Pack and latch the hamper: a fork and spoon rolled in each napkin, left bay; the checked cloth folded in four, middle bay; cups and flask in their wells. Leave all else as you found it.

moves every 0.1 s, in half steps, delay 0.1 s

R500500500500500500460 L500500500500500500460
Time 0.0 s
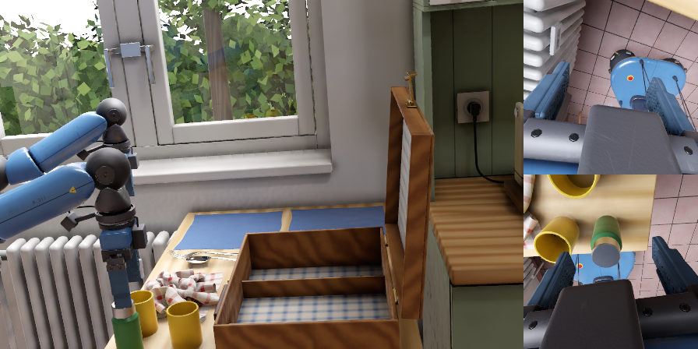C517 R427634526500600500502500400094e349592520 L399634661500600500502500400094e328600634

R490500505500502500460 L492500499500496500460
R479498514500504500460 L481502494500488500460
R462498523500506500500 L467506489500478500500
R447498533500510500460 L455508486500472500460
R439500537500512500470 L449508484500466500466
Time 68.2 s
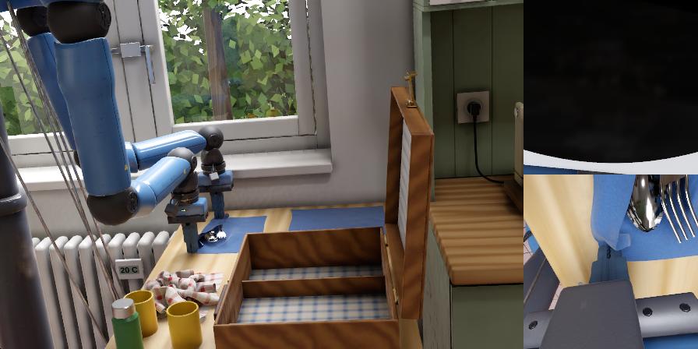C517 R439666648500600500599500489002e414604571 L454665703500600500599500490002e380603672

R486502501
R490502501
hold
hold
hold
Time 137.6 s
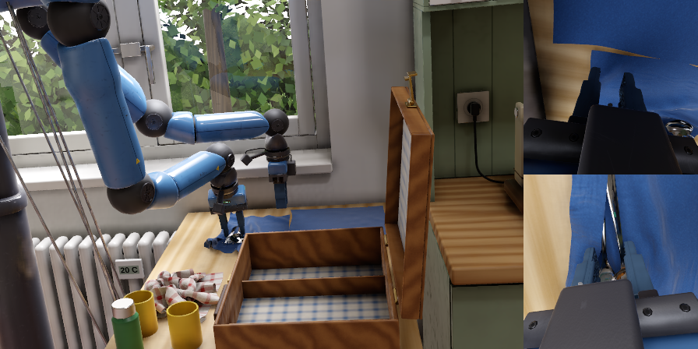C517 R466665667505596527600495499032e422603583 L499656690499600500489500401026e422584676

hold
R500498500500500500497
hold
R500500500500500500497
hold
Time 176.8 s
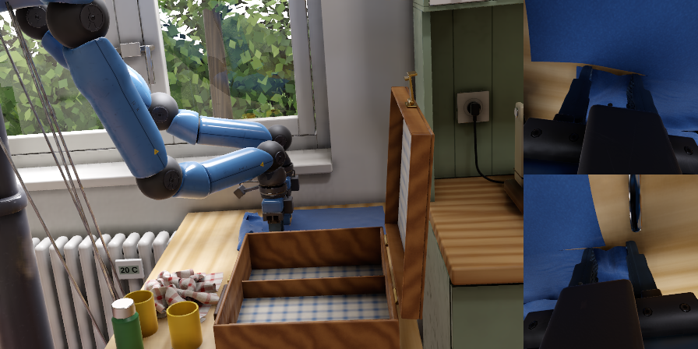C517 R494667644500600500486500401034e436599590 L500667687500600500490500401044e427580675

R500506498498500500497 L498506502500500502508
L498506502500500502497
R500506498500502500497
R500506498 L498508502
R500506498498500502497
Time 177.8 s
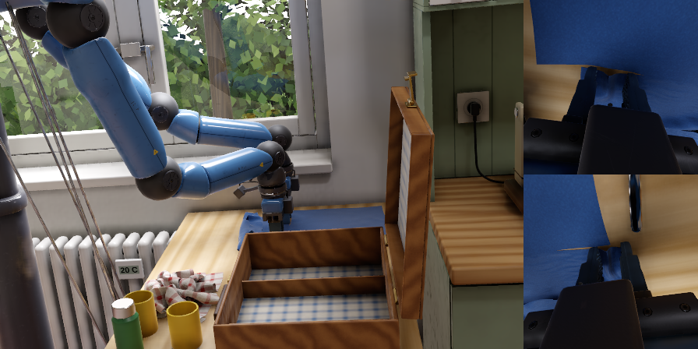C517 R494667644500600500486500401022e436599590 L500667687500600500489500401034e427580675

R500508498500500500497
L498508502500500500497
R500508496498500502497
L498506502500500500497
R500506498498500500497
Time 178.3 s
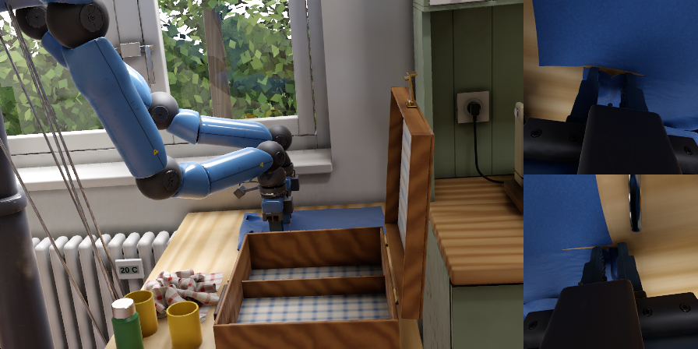C517 R494667644500600500486500401017e436599590 L500667687500600500489500401026e427580675

L498508500500500502497
R500508496500500500497
L498508500500500500497
R500508496498502502497 L498506500
L498506502500500500497
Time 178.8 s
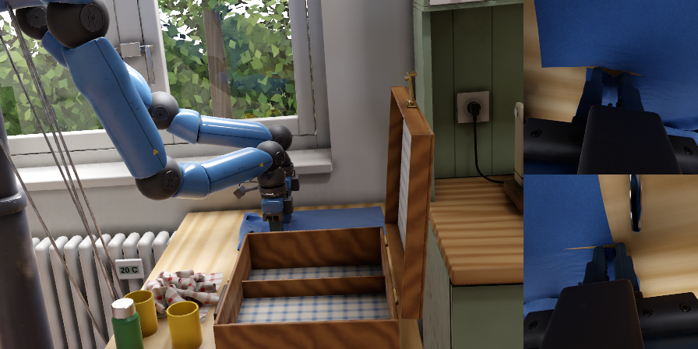C517 R494667644500600500486500401012e436599590 L500667687500600500489500401021e427580675

R500506496498500500500 L500508502
L500508502500500502497
R500508496498500500497
L498506502500500500497
hold
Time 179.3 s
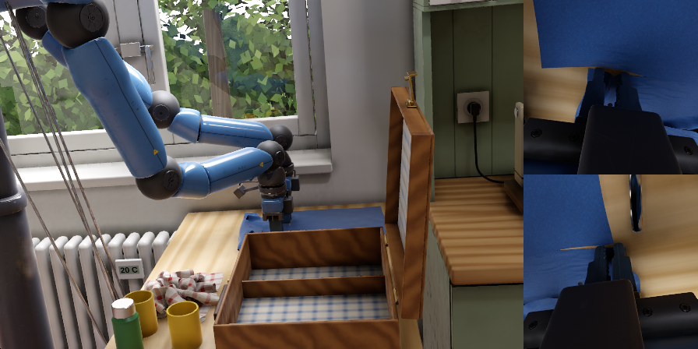C517 R495666644500600500486500401009e436599590 L501667687500600500489500401016e428579675

R498508498 L498508502502500500497
hold
hold
R500508498 L498508502500500500497
hold
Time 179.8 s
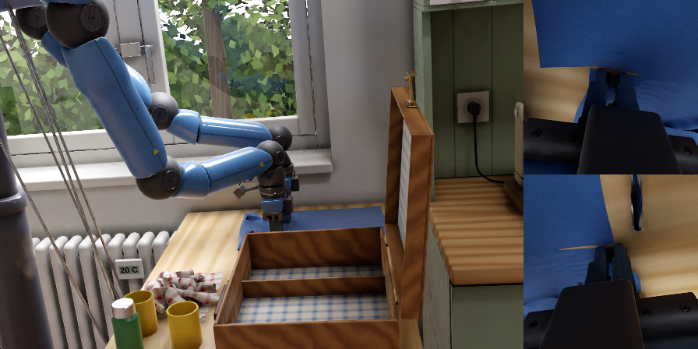C517 R494666644501600500486500401009e436599590 L500667686500600500489500401012e427580675

R500508498 L498506502500500500497
L498508500
R500508498 L498508500500500502497
R500508500
hold
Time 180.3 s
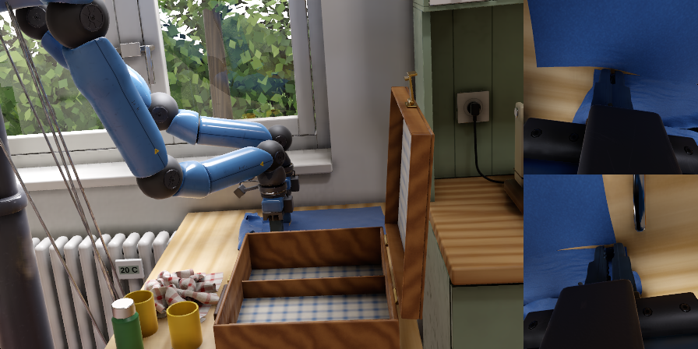C517 R495666645500600500486500401009e437599591 L500667686500600499489499401003e427580675

L498508502
R500508498
R500508500 L498506500
hold
L498508500
R500506500
hold
R500508502 L498508498
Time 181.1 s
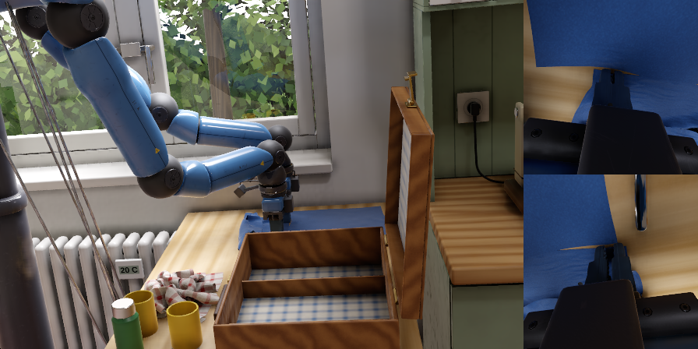C517 R495666645500600500486500401009e437599591 L500667685500600500489500401002e427580675

hold
R500506502 L498508498500500500500
L498508498
R500508502 L498508496500500500497
R500506502
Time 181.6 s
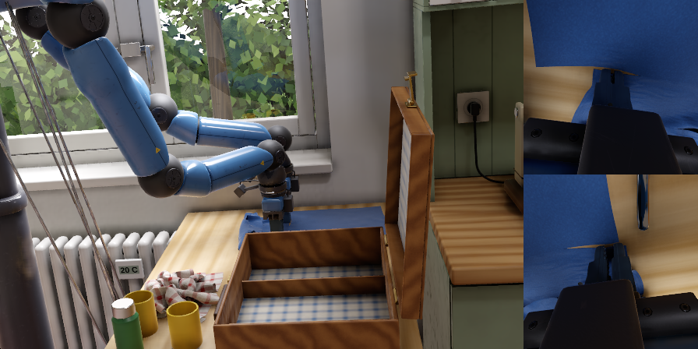C517 R495666646500600499486499401009e437599592 L500667685500600500489500401002e426580674

R500506502
L498510496500500502508
R500506502
L498508496
R502508502
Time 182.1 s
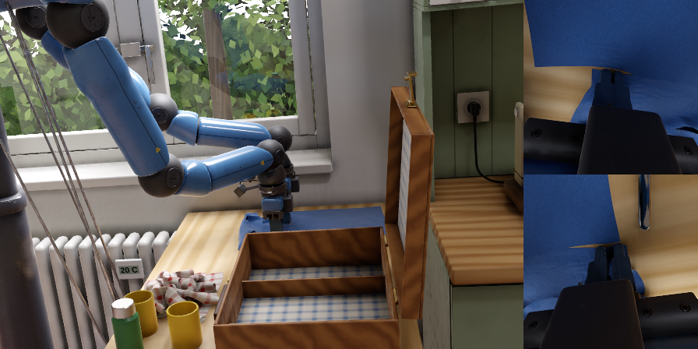C517 R495666646500600499486499401009e437598592 L500667684500600501489501401002e426580674

R502506502
R500506502 L498508496
hold
R502506502 L496510498
hold
hold
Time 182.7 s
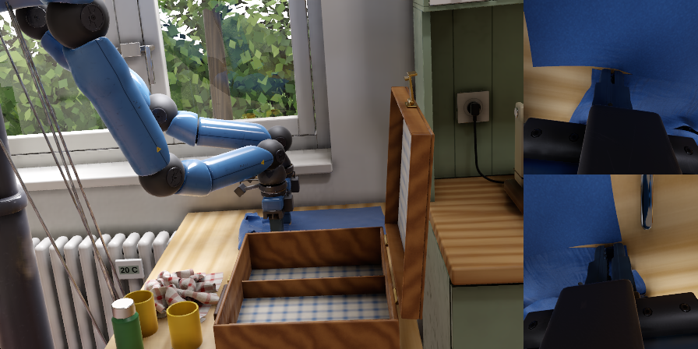C517 R495666647500600499486499401009e438598592 L500667684500600501489501401002e426581674

hold
L498508498
hold
hold
L496508500498500500490
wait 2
L498508500500500502500
hold
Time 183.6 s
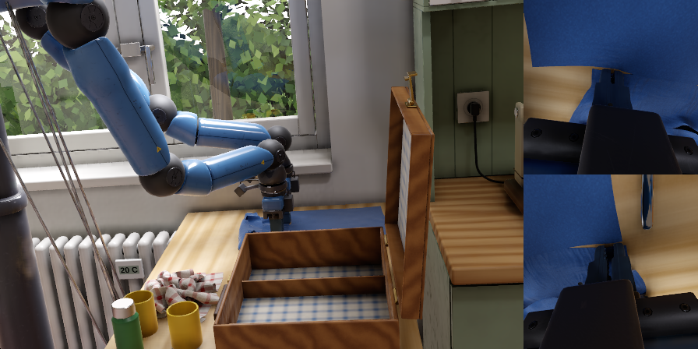C517 R495666647500600499486499401009e438598592 L500667684501600500489500401002e426581674

hold
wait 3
R500504500
R500500500500500498500 L496502498500500498500
R498494502502498496500 L494496499500500496500
R494486502501496492500 L490486501497500492500
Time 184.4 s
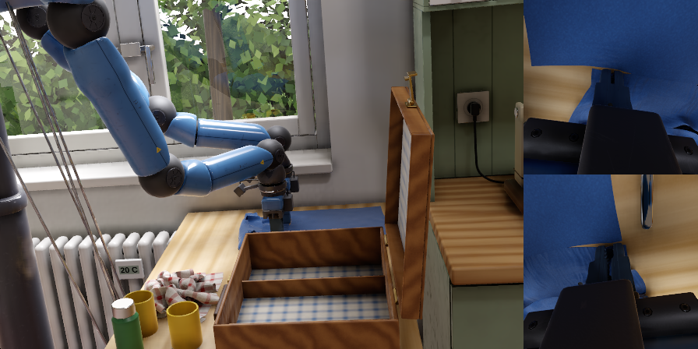C517 R495666647501600499486500401007e437598592 L500667684501600500490500401002e425582674

R490478501499496488495 L488476501497500490500
R486476501499498488493 L484474501499500488500
R486476501499498488500 L482476501499500488500
R488482499499498490500 L484482501499500492500
R496492500500500496500 L494492500500500496500
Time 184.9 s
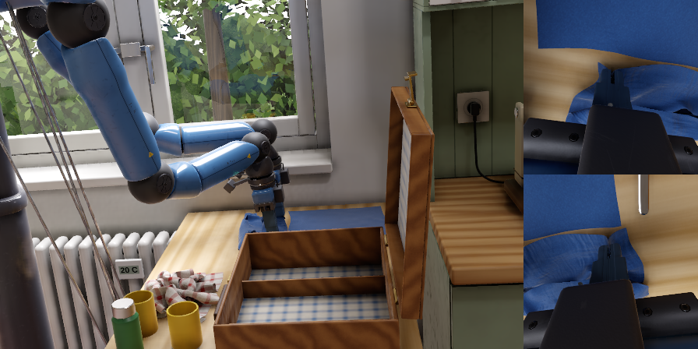C517 R492660647511599499489501401001e432601589 L496660684511599499489500401002e413591673

R500500500
hold
hold
hold
R494492500500500496500 L494492500500500496500
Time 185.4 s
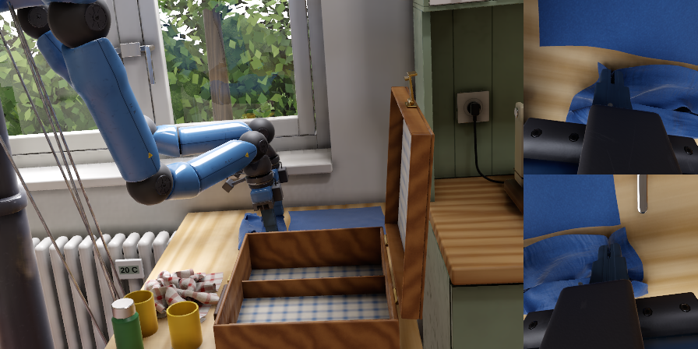C517 R492660647512599499489501401001e431601588 L496660684512599499489500401002e411592673

R490486501499500492500 L490486501499500492500
R484480501497500486500 L482480501499500486500
R480478502497500482500 L476478504499500482500
R474482502498498480500 L470482504498500480500
R472486502498498478500 L468488505498500478500
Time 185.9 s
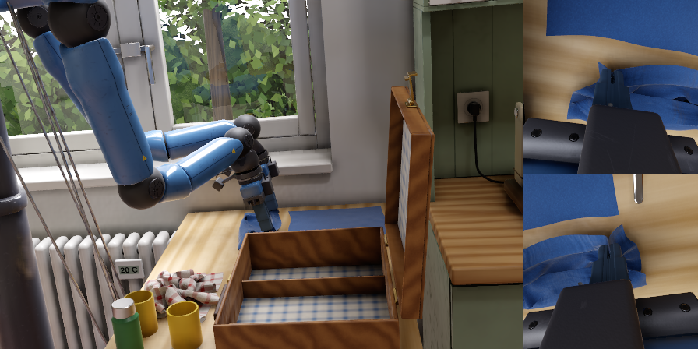C517 R488656648523597498489500401001e427602586 L492656685523597498489500401002e401597672

R472492502498500478500 L466494505498500478500
R472494502498500478500 L466498505498500478500
R472496502498500480500 L466498503496500480500
R470498502498500480500 L466498503498500480500
R470500502498500480500 L466502505498500480500
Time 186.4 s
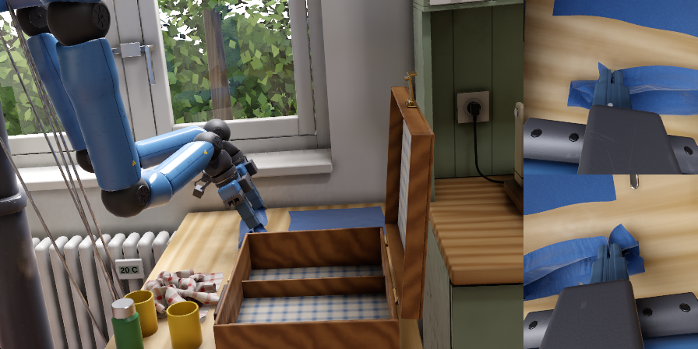C517 R480654648542590496490500401001e419604580 L483654686542590495489500401002e382603670

R470502502499500482500 L466506505499500482500
R472506502497500484500 L468510505499500482500
R474510502497500484500 L470512502499500484500
R480508504499500488500 L478510502499500488500
R486506501500500494500 L486508503499500492500
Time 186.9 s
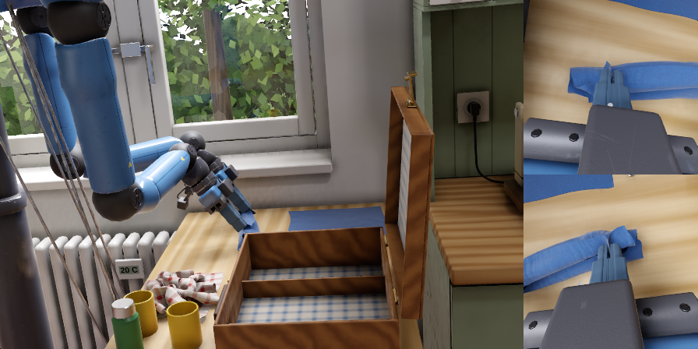C517 R472655649557582494490500401001e416604576 L474656687557582494489500401002e366604666

R494504500500500498500 L492504503
hold
hold
hold
hold
R498496498500500496500 L496498500500500496500
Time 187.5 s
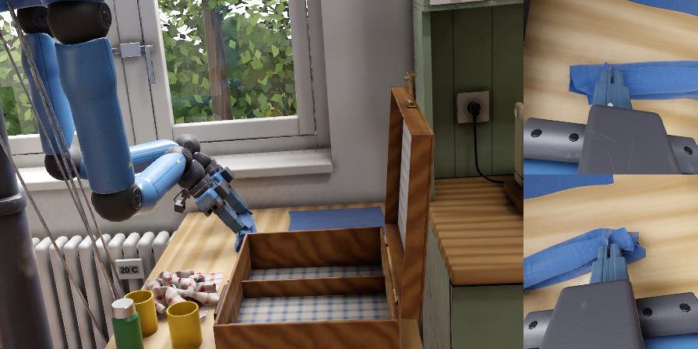C517 R471656649558581494490500401001e416604576 L473657687559581494489500401002e363604665

R496494498499500492500 L492494501499500492500
R494492499499500488500 L486492501499500490500
R492490499499500486500 L482488503497500486500
R492490499499500484500 L480488504497500484500
R492490499499502484500 L482488505499500484500
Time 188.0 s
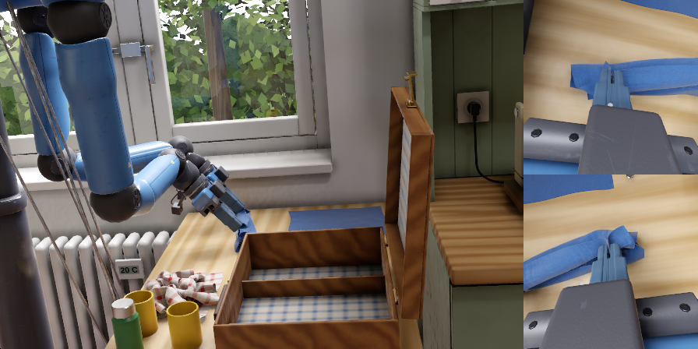C517 R470654649565576493490500401002e415604575 L470655688565576493489500401002e358604663

R494492499499502488500 L486490505501498488500
R498494498499500492500 L490494503499498492500
hold
hold
L500498500
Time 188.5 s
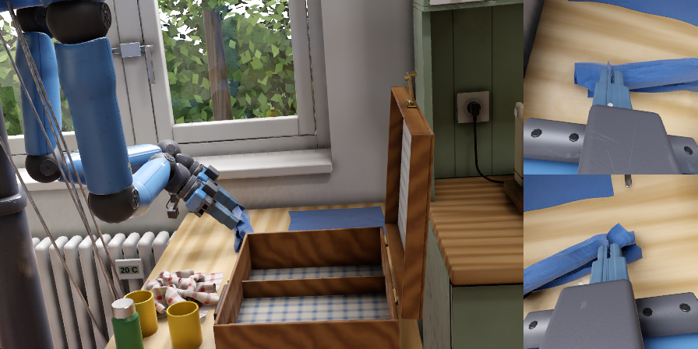C517 R469652649572569493490501401002e414604574 L467653689572569492490499401002e352603660

hold
hold
R498502498498500502510 L496504502502500500510
R498508498498500504508 L494510502502502500508
R496512500500500506500 L490516503
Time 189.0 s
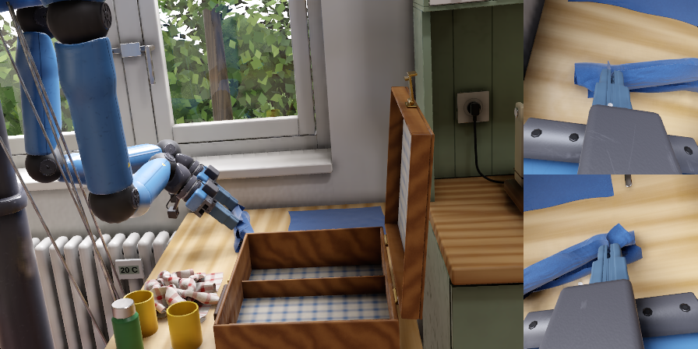C517 R469652649571570493490500401002e415604575 L466653689572569493490500401002e352603660

R492514501500500506500 L486518501
R488514501501500508500 L484518501500500502500
R484514501501500512500 L484518503500500504500
R482514500501500514500 L482516505500500506500
R480514498501500514500 L478514506501500508500
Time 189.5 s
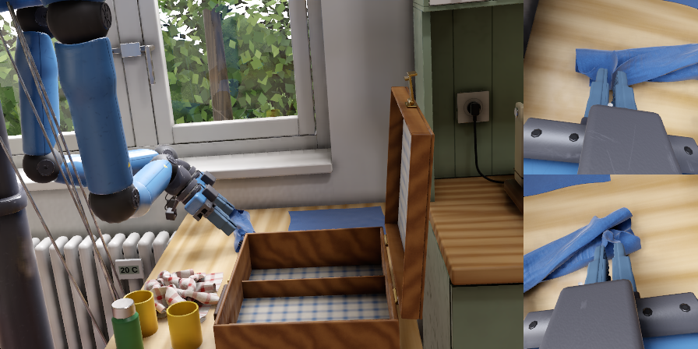C517 R466656649566575493490500401009e415604575 L463658690571570492489500401010e351603659

R476512496501500516500 L476512506501500512500
R476510496501500518500 L477508508501500516500
R480508496501500516500 L481504508501500514500
R488504497501500510500 L488502505501500510500
L494502502
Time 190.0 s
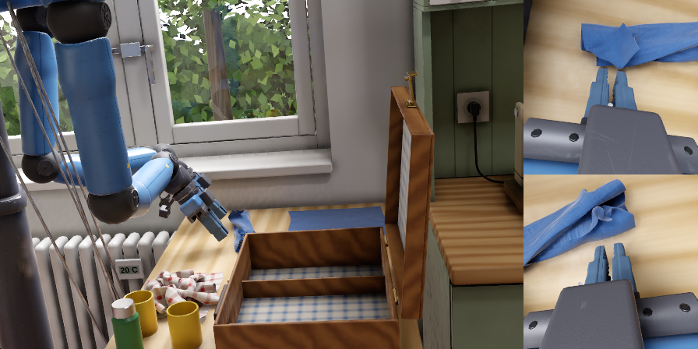C517 R460659648554584494490499401009e414604573 L457661691563578493489500401010e351603658

R498500500
hold
hold
R504484504500500504500 L504484500502498506500
R511470507503502508500 L510468501503498514500
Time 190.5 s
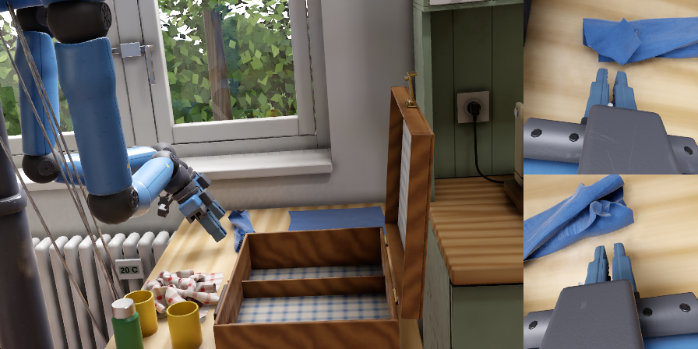C517 R459659648552585494490499401009e414604573 L456661692560580493489500401010e351603658

R521466510503502514500 L520464502502500524500
R529470512504500520500 L528470504503500532500
R543478512506498524500 L539482505503500534500
R555490511508498527500 L547492504503500534500
R561494509508498529500 L550496504503500534500
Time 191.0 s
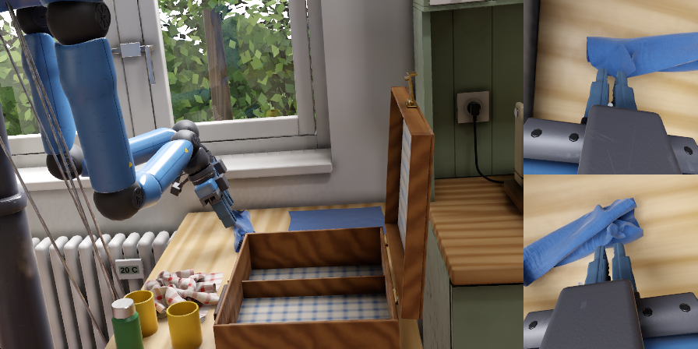C517 R468652651537593498490502401009e416604577 L464654693538592496490500401010e364604665

R563498507508498529500 L550498502503500534500
R563504509511498531500 L550504502503500532500
R559512509513498531500 L550510502503500532500
R547526508511500531500 L542522500503500532500
R533536507508500529500 L530530501504500530500
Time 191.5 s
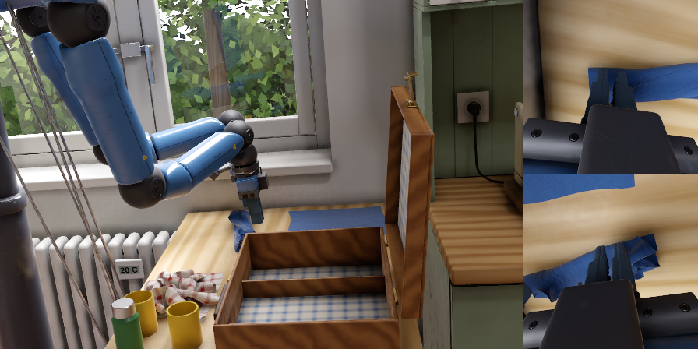C517 R484653653508599508490509401009e427602586 L478655693508600499490500401010e393600673

R516538505506500522500 L514530501504500522500
R504532502503500512500 L502524500501500514500
R494516500 L492514499
R490498501 L486502497
R486492499 L480498496
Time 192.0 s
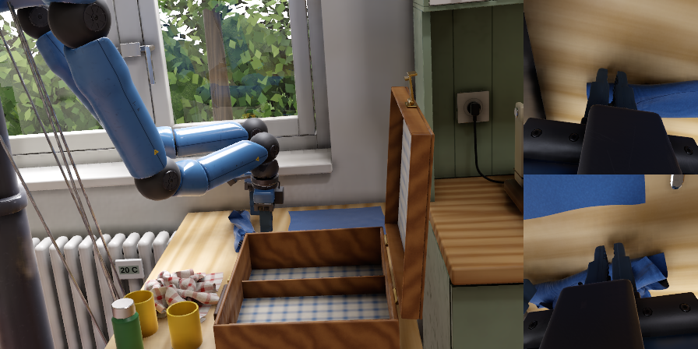C517 R487661654494599512488511401009e435599591 L480662693493600501490500401010e407594675

R484492499 L477498494
R480492500 L477498494
R478494502 L475498494
R478496502 L475498494
R478494502 L475498494
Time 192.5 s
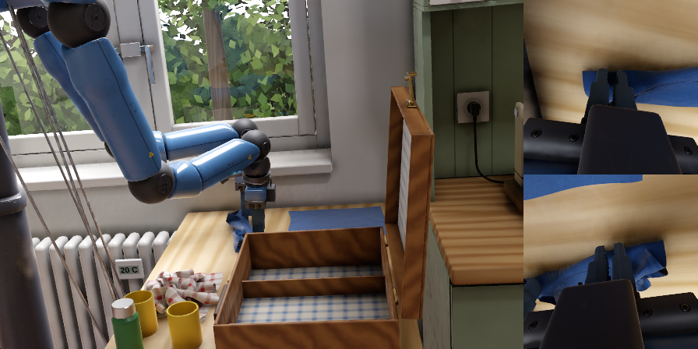C517 R482659655494599512488511401009e432601589 L473661692493600501490500401010e400597674

R476496500 L477498492
R476498502 L477498492
R482498501 L484498495
R488498501 L490500497
R494500500 L496500498
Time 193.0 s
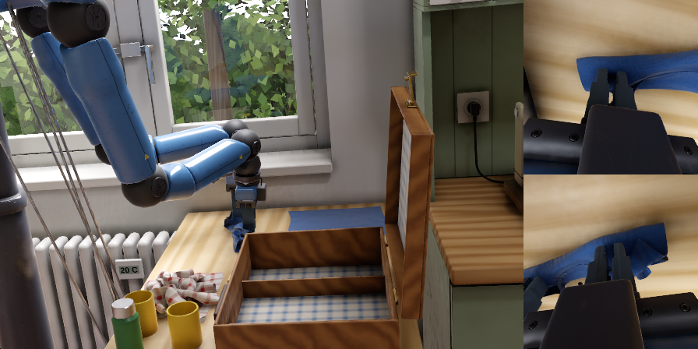C517 R477658655494599512488511401009e429601587 L468661690493600501490501401010e394599672

hold
hold
hold
R494498499 L492498499
R486498499 L484496497
R478498500498500500500 L476496496
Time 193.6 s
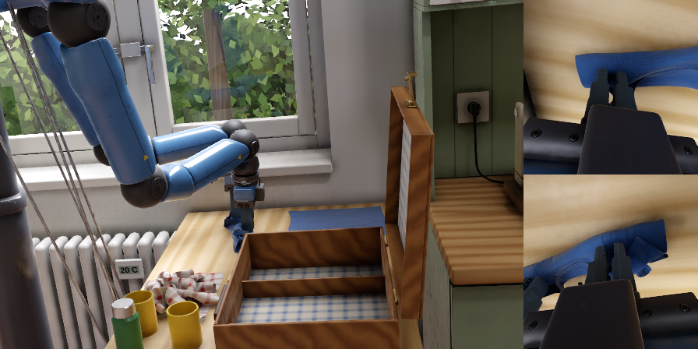C517 R475658655494599512488511401009e428602587 L467660690493600501490500401010e393600672

R472496502 L471496494
R470498502 L467498495498500500500
R470502501500498498500 L467500495498502498500
R472506498 L469504495500502496500
R472506498500500496500 L470508497500500496500
